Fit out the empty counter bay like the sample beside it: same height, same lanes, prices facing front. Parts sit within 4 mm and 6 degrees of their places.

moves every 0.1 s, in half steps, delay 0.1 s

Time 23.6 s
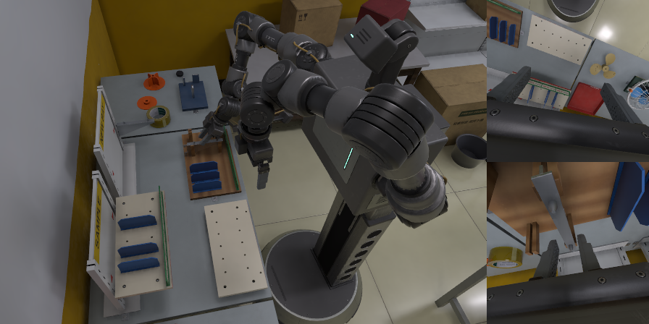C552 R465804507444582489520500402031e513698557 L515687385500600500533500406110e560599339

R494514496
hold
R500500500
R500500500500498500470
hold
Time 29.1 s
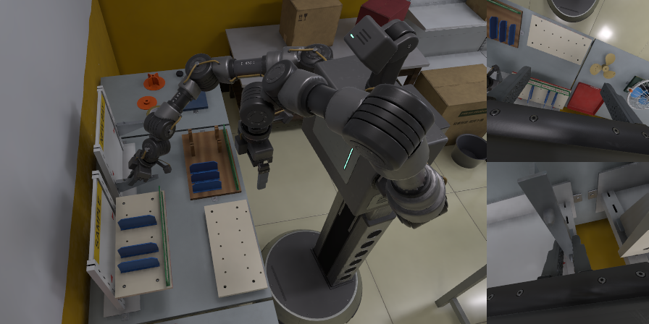C552 R405789444444582488520500402019e475702498 L515687385500600500533500406110e560599339

hold
hold
R514480504
R532456507500500500506
R560444507492502502500e508466564
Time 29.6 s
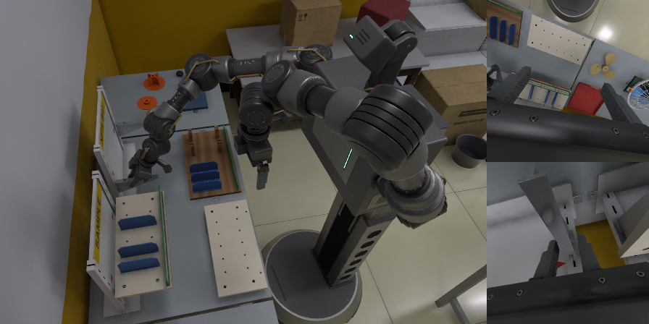C552 R407786444444582488520500402036e475700500 L515687385500600500533500406110e560599339

R586454506482506502500e518478582
R608474503472508503500e530498593
R616486501464510503500e540514593
R620494497460512503500
R622496497460512503500
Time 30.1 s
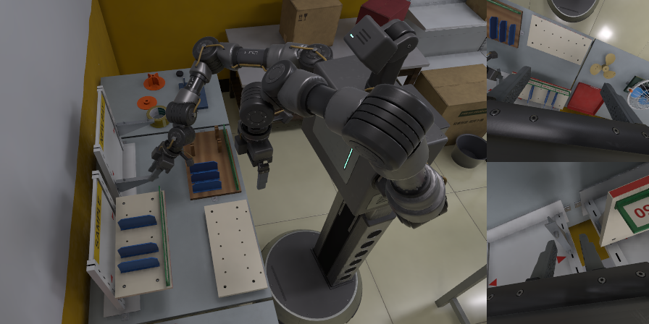C552 R428780445441577477515482403036e480698517 L515687385500600500533500406110e560599339

R624498495460510503500
R622498493460510505500e562548571
R618502489460512505500e565564556
R614506485460512503500e575592540
R608510479460512503500
